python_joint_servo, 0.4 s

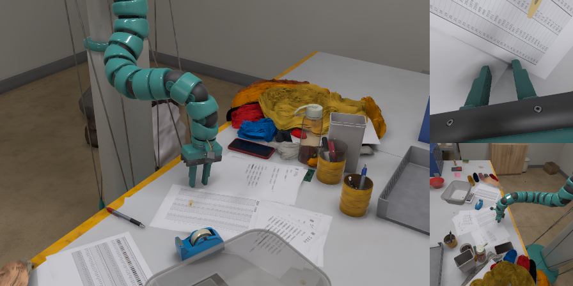R joints -6 4 29 24 55 -36 37, 517 -340 776, -6 -9 -99, -46 -88 11, 31. Torso joints 755. Camera 1216 -1290 1586, -49 72 -50, 82 57 2
arm.servo_j([-0.099, 0.062, 0.515, 0.419, 0.963, -0.628, 0.647])
arm.gripper.move(0.031)
torso.move(0.755)

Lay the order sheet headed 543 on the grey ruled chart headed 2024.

arm.servo_j([-0.082, 0.056, 0.506, 0.435, 0.965, -0.631, 0.687])
